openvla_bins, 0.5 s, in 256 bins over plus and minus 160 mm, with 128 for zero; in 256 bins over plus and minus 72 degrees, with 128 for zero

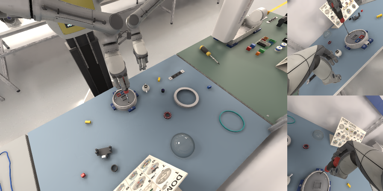R -88 -58 664, 7 58 81, 26 77 -58, 26, tips 15 28 134, 25 69 135, 7 71 135, -11 65 132. L -22 -188 893, 4 59 81, -40 -73 55, 42, tips 14 -22 134, 26 -80 135, 7 -80 135, -11 -44 71. Base. Camera 705, -4 -59 -81

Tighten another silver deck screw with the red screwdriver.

129 130 127 133 189 213 27 128 128 128 128 128 128 128 128 128 128 128 128 128 128 128 128 128 128 103 128 128 128 128 128 128 128 128 128 128 128 128 128 128 128
